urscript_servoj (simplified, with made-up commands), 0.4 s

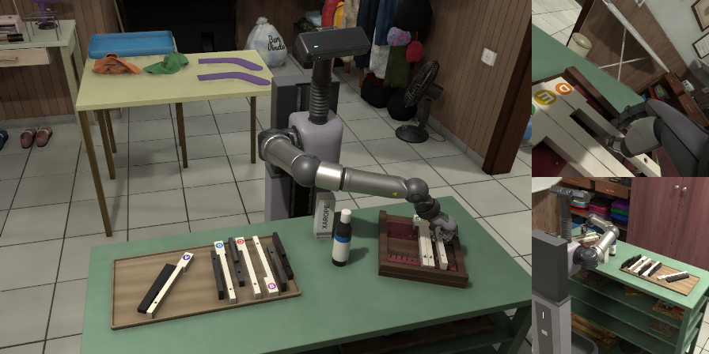R joints 105 -1 80 69 -72 -47 6, 505 234 60, -4 6 -100, 45 89 4, 14, tips 12 25 104, 20 52 106, 5 53 105, -8 36 47. Torso joints 665. Base. Camera 1377 -507 945, -81 20 -55, 23 97 2
servoj([1.8318, -0.0090, 1.3893, 1.2039, -1.2602, -0.8120, 0.0991])
rq_move(210)
set_thumb([0.012, 0.025, 0.104])
set_index([0.020, 0.052, 0.106])
set_middle([0.005, 0.053, 0.105])
set_ring([-0.008, 0.036, 0.047])
set_torso([0.665])
set_base([0.000, 0.000, 0.0000])

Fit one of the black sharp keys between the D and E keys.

servoj([2.0029, 0.2185, 1.3340, 1.4042, -1.3016, -0.8489, 0.3577])
rq_move(201)
set_index([0.020, 0.054, 0.106])
set_middle([0.005, 0.054, 0.105])
set_ring([-0.008, 0.035, 0.051])
set_torso([0.666])
